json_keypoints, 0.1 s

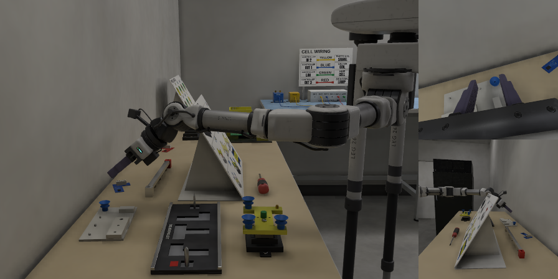R 889 -389 125, 54 -56 -63, -72 -69 0, 42. Base. Camera 1382 601 436, -62 -76 -21, -77 64 -2
{"arm": {"points": [824.2, -322.0, 200.9, 911.2, -367.3, 125.1, 866.7, -410.2, 125.0]}, "base": [0.0, 0.0, 0.000]}

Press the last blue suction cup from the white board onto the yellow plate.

{"arm": {"points": [843.0, -352.5, 181.1, 930.2, -398.8, 106.2, 885.3, -441.3, 105.8]}, "base": [0.0, 0.1, 0.000]}
